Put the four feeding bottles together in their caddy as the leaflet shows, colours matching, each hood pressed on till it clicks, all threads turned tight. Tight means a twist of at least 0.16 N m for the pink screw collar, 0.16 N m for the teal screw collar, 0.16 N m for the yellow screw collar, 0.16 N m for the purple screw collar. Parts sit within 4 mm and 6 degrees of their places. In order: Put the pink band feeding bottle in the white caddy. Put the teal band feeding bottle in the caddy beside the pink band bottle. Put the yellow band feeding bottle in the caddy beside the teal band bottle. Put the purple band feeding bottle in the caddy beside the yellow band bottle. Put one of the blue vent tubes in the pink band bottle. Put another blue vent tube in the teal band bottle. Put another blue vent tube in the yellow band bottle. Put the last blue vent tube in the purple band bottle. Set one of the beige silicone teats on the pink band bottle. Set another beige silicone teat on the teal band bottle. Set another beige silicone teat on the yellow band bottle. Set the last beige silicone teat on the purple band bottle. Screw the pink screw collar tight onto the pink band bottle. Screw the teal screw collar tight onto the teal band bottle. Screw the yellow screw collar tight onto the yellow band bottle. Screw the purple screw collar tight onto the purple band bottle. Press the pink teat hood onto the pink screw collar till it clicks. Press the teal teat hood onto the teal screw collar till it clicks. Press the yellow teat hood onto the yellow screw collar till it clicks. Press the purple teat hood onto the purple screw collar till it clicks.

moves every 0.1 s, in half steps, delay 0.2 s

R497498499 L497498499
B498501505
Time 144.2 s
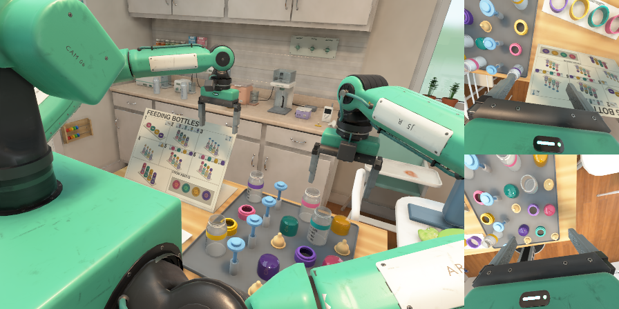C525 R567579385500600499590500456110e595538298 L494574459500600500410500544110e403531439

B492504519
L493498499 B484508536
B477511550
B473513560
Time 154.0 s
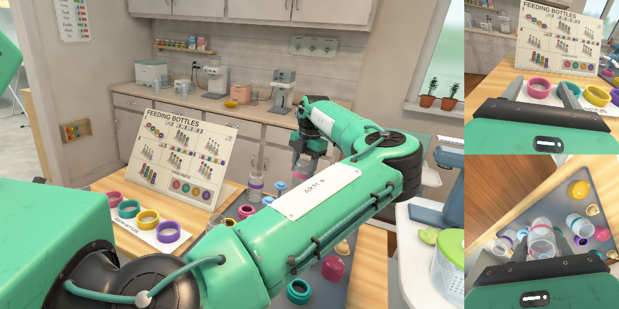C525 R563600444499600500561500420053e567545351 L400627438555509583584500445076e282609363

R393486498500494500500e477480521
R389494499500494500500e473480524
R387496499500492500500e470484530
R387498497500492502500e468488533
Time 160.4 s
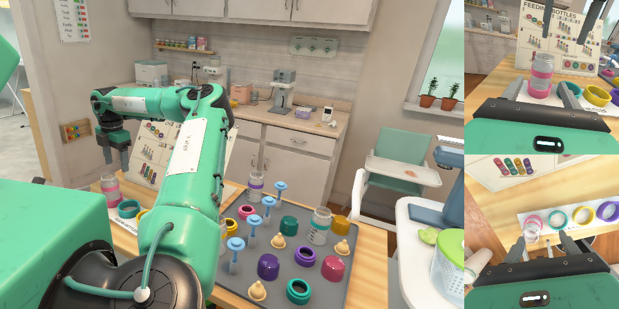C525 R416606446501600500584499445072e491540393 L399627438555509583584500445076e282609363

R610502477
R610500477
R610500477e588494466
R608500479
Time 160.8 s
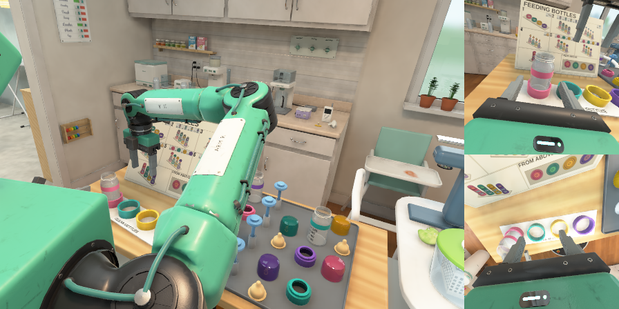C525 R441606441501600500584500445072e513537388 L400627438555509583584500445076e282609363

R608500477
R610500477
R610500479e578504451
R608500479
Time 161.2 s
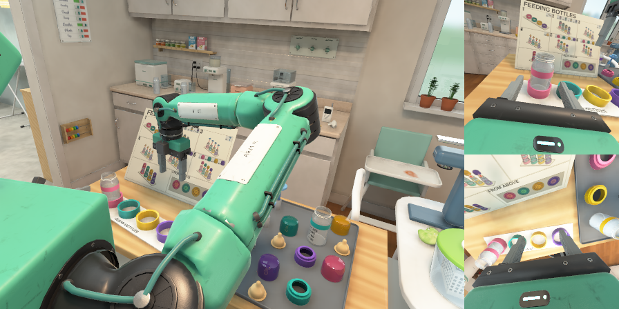C525 R462606437500600500584500445072e533536379 L400627438555509583584500445076e282609363

R608498477
R608500477
R610500479e563512441
R610500479e557512442
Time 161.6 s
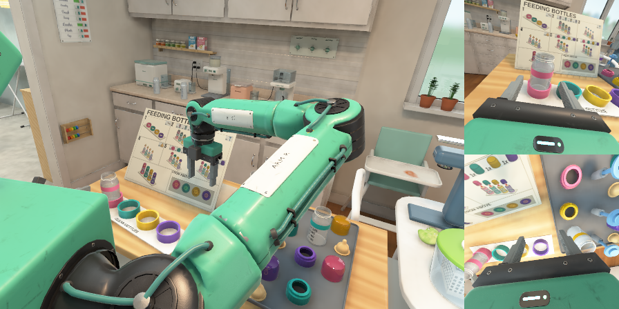C525 R488606432500600500584500445072e550538367 L400627438555509583584500445076e282609363

R608498477e554516440
R606500478e550518441
R608500479e545516441
R608500479
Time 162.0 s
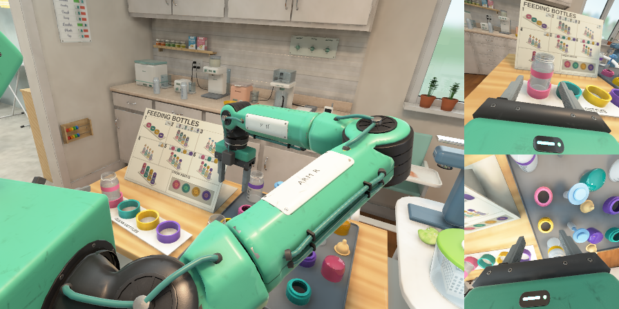C525 R509606428500600500584500445072e564541354 L400627438555509583584500445076e282609363

R608500479
R608500477
R606500478
R606500480e524516452
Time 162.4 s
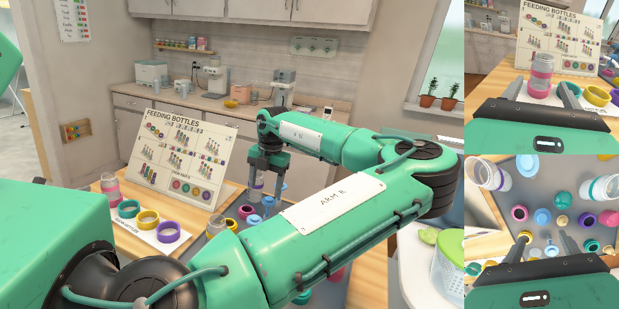C525 R532607423500600500584500445072e573546340 L400627438555509583584500445076e282609363

R608500479e520514455
R606498478e517514459
R598502479e514514466
R584506483
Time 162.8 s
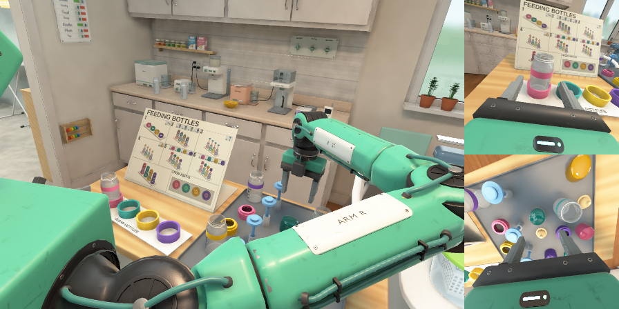C525 R559608418499600500584500445072e579550329 L400627438555509583584500445076e282609363

R563512487
R537516493
R516512496
R504504497
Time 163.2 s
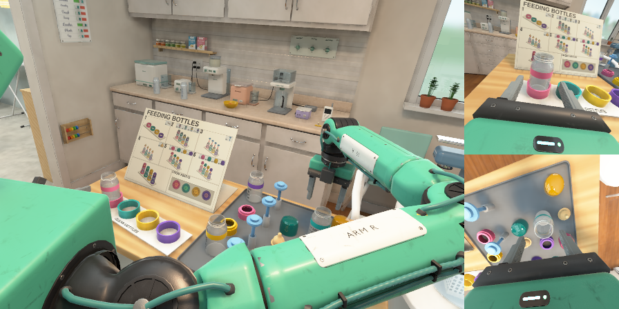C525 R575610415499600500584500445072e582553323 L400627438555509583584501445076e282609363

R500500498
hold
hold
hold
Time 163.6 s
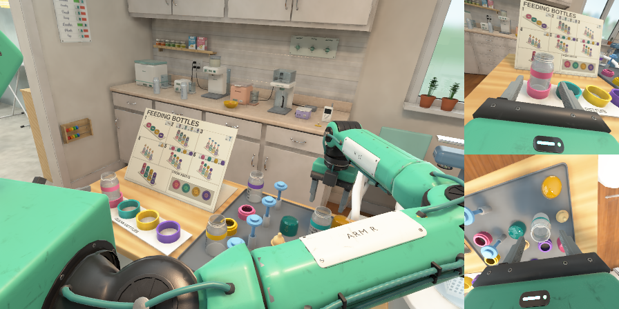C525 R576611415500600500584500445072e582554322 L400627438555509583584501445076e282609363

hold
hold
R496496499
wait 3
R495514497
R493534495
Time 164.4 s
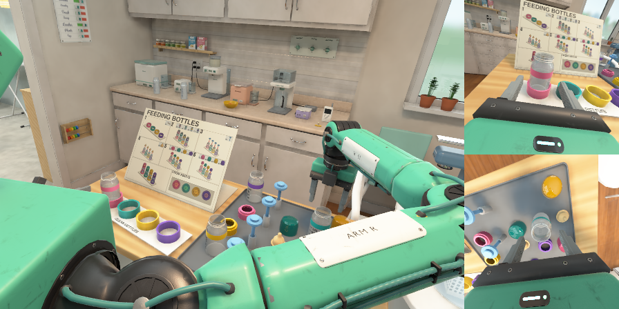C525 R576611415500600500584500445072e582554322 L400627438555509583584501445076e282609363

R495554495
R498564498
R498554498
R498534498e499504506
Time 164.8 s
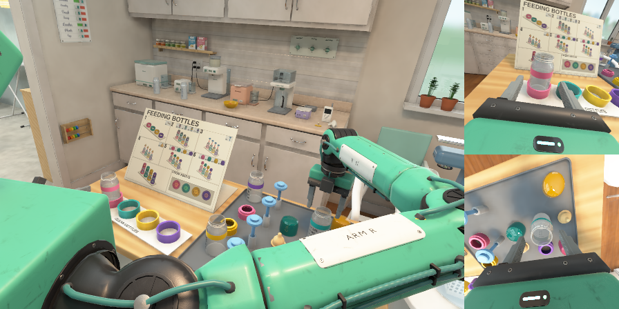C525 R575618414500600499584500445072e582556322 L400627438555509583584501445076e282609363

R499514496e499498504
hold
R498498498
hold
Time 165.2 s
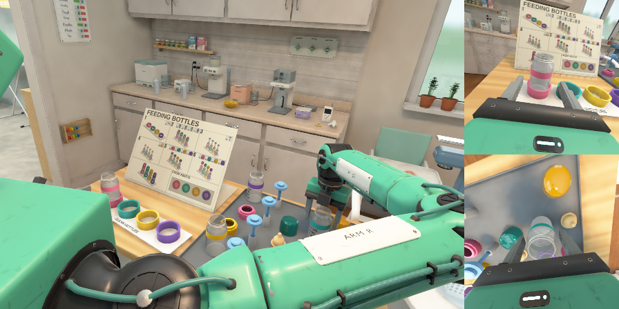C525 R575627414500600499584500445072e582558323 L400627438555509583584501445076e282609363

hold
hold
R500496498500500500460
R500496498500500500460
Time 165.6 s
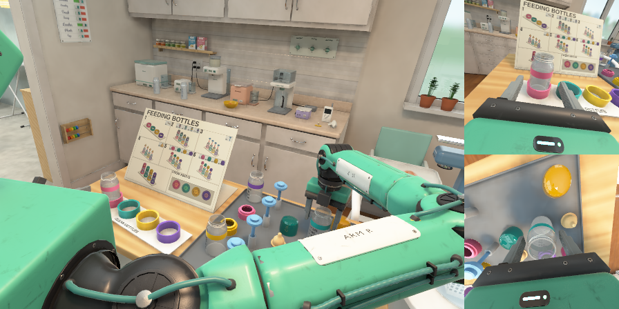C525 R575627414500600500584500445072e582558323 L400627438555509583584501445076e282609363

R498498498502500500460
R498498498502500500490
R498490498500500500490
R496474499500500500490
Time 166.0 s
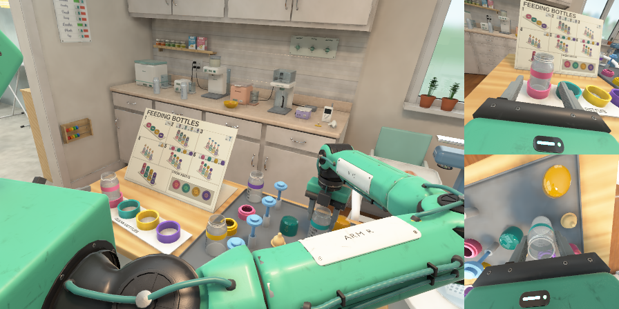C525 R575627414500600500584500445055e582558323 L400627438555509583584501445076e282609363

R486448500
R472422502
R450410505
R430414507e487464522
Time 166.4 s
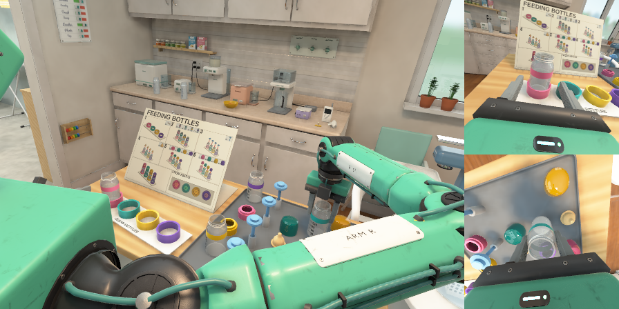C525 R574622415500600500584500445054e582557322 L400627438555509583584501445076e282609363

R418424509e484462528
R413430510e480460533
R406442509
R398456510
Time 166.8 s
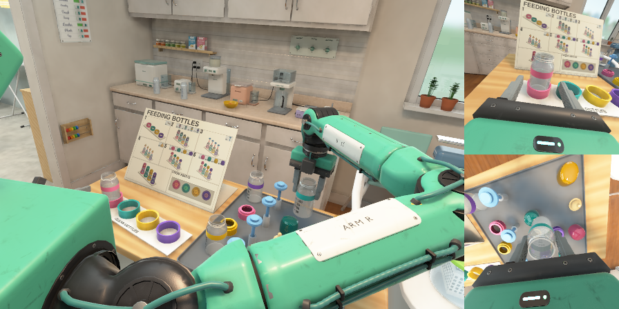C525 R559602417500600500584500445054e580550325 L400627438555509583584501445076e282609363

R392476511
R391494513e471476552
R391506513e465476557
R388512511e464482559
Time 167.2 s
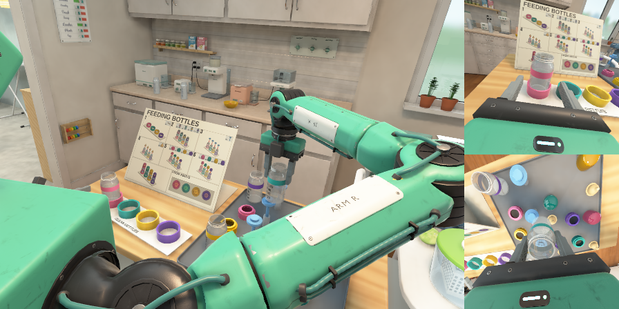C525 R537594420501600500584500445054e575543334 L400627438555509583584501445076e282609363

R390514511e460484562
R390514511e454484565
R390514511e448486566
R390514511e444488566
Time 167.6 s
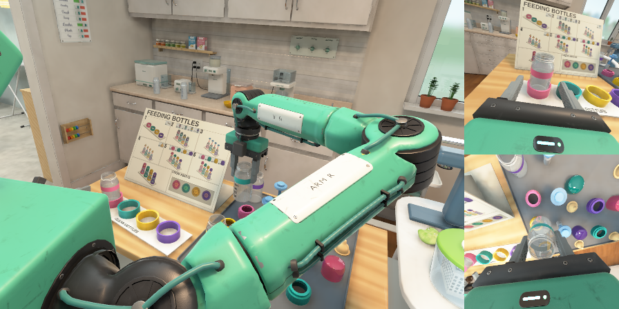C525 R513597423501600500584499445054e568539346 L400627438555509583584500445076e282609363

R390514511e440490567
R390514511e434490565
R390514511e428494566
R390514511e428498562
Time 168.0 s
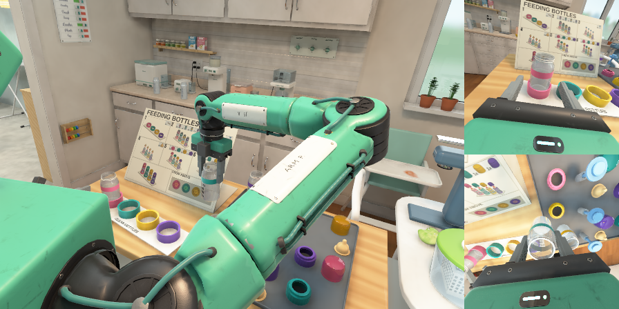C525 R489601426501600500584499445054e556535360 L400627438555509583584500445076e282609363

R393514513e421500561
R393514513500500500500e417502558
R392514511e414504554
R392516511e412506550
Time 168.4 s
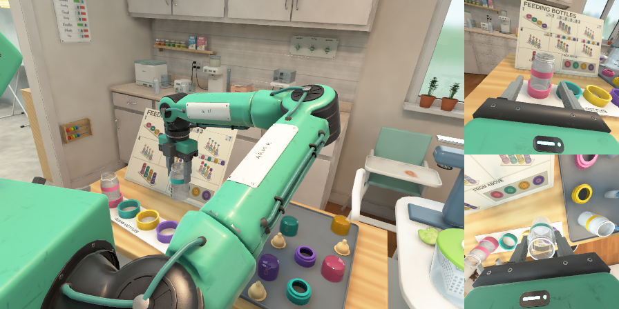C525 R465604430501600500584499445054e540534373 L400627438555509583584500445076e282609363

R392514511e409510547
R392514511e407514541
R402518509e412516534
R420526507
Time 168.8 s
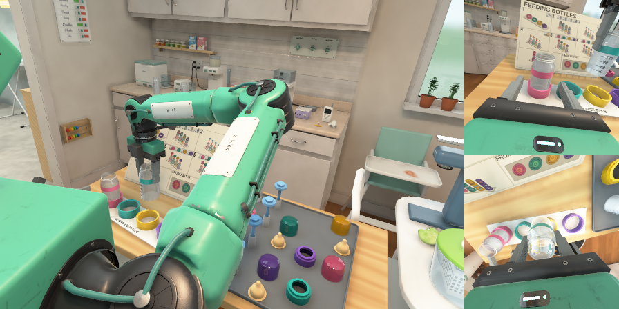C525 R442608433502600499584498445054e521535384 L400627438555509583584500445076e282609363

R446530505
R474528502
R492518499
R500508498
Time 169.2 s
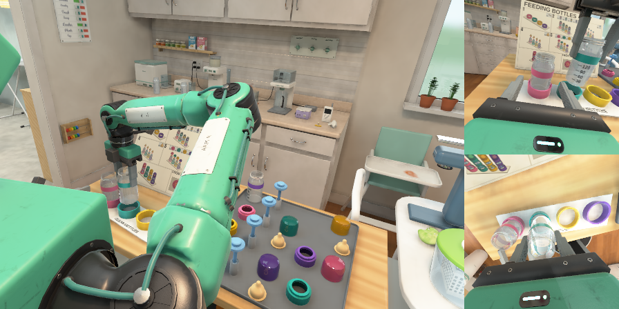C525 R427613435502600500584498445054e505538390 L399627438555509583584500445076e282609363

hold
hold
hold
hold
hold
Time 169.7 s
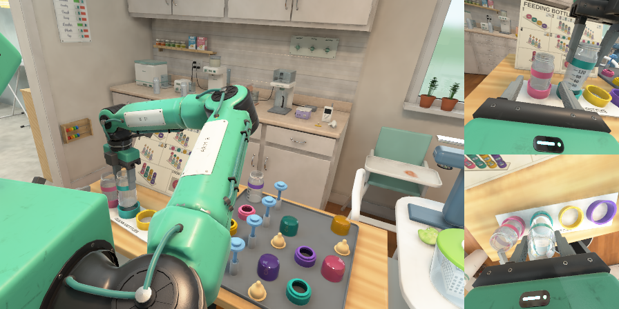C525 R425616435501600500584499445054e504540391 L400627438555509583584500445076e282609363

hold
R506498497
hold
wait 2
R502510498
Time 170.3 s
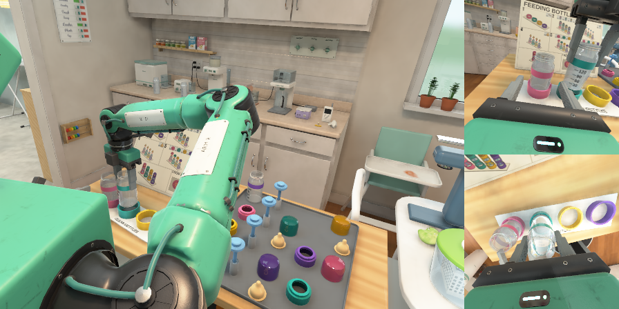C525 R426616435501600500584499445054e504540391 L400627438555509583584500445076e282609363

R500524498
R500532498
R502532498
R501530496
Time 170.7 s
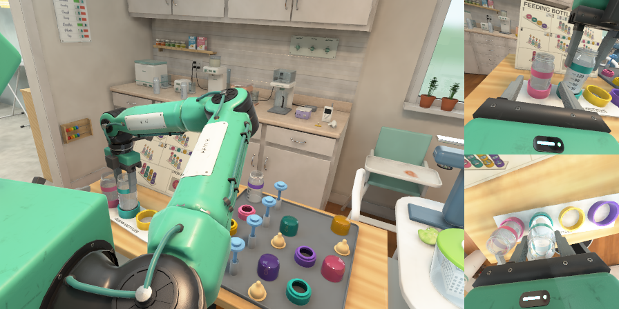C525 R426619435501600500584499445054e504542392 L400627438555509583584500445076e282609363

R501524496
R502516498
R502508498
hold
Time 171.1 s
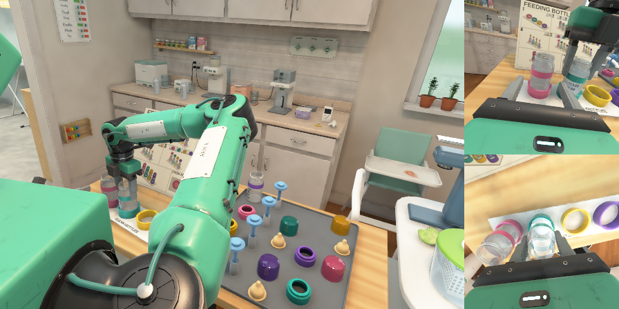C525 R426626435501600500584499445054e504545393 L400627438555509583584500445076e282609363

hold
R502504498500500500518
hold
hold
hold
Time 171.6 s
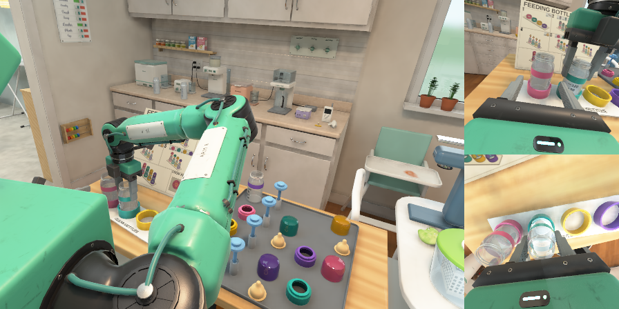C525 R426626435501600500584499445060e504546393 L400627438555509583584500445076e282609363

R501488496
R502474498
R504452497e499476494
R506426497e502462488
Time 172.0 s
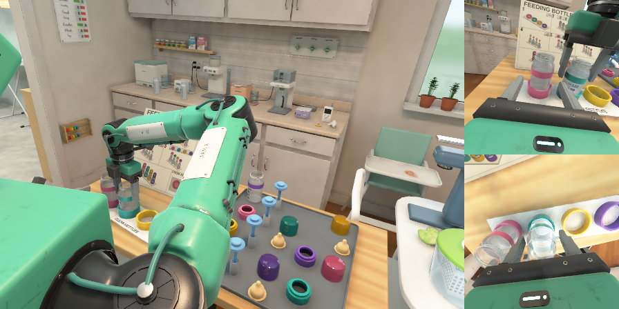C525 R426627435501600500584499445072e504546393 L400627438555509583584500445076e282609363

R515412492e514456482
R530414484
R553438473
R577470461
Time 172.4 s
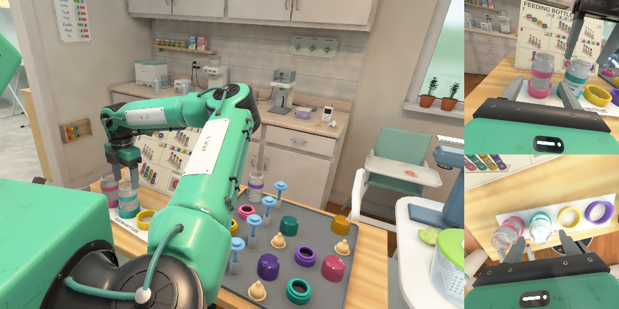C525 R427612435501600500584499445072e506538390 L399627438555509583584500445076e282609363

R593494453
R597502453e590494462
R595504453e587494456
R592504451e586500452
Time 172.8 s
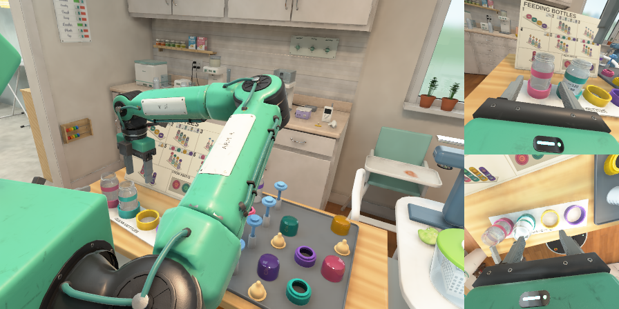C525 R441604427501600500584500445072e521533383 L400627438555509583584500445076e282609363

R594506451e586506448
R597504453e585506442
R596504451e582512438
R594504451e580516435
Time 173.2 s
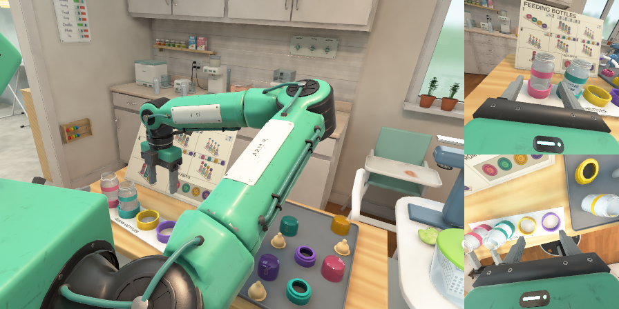C525 R461605417501600500584500445072e540532372 L400627438555509583584500445076e282609363

R595504453e577518429
R593504453e573520426
R585508456e565524429
R572512464e552524438
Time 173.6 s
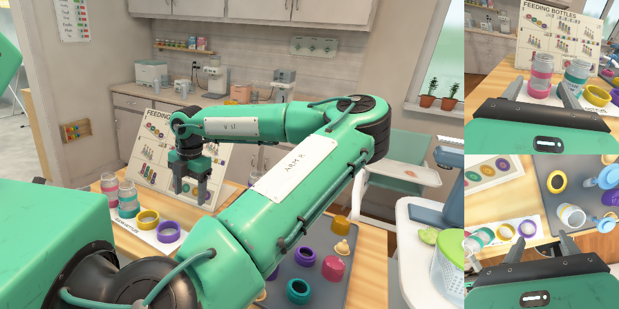C525 R482606407501600500584500445072e558535357 L400627438555509583584500445076e282609363

R551514473500500500500e533520457
R530516482
R515512492
hold
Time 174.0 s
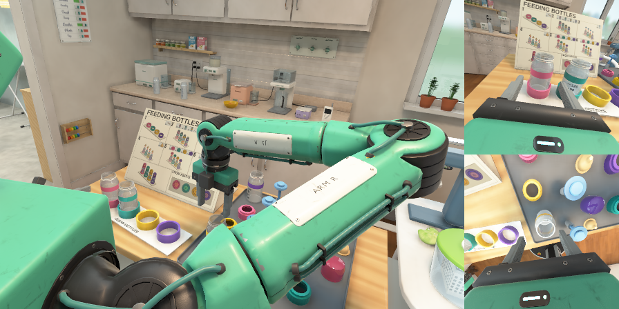C525 R497609399500600500584500445072e570540343 L400627437555509583584501445076e282609363

R500500498
hold
hold
hold
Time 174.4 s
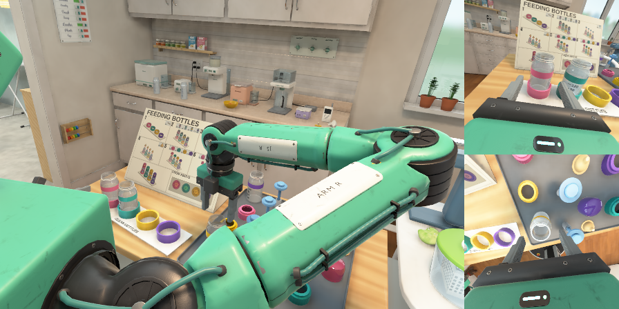C525 R499611398500600500584500445072e571541342 L400627438555509583584500445076e282609363

hold
hold
R498500498
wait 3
R500508500
R500520502
